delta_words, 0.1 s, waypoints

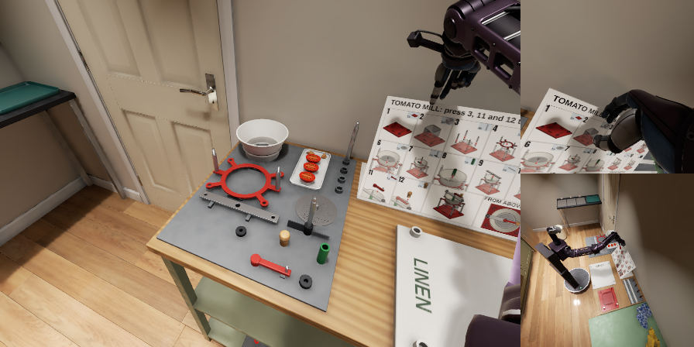R 416 230 537, 5 100 4, 72 -6 69, 28, tips 13 19 104, 20 60 105, 5 59 105, -9 34 56, -18 33 50. Base. Head -14 41. Camera 531, 0 66 75, 100 0 0

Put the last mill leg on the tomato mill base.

R left 1 up 1 near 1 tipaway 0 open 1t499500500i501501500m500501500r500500499l500500500 B552519561 E503499
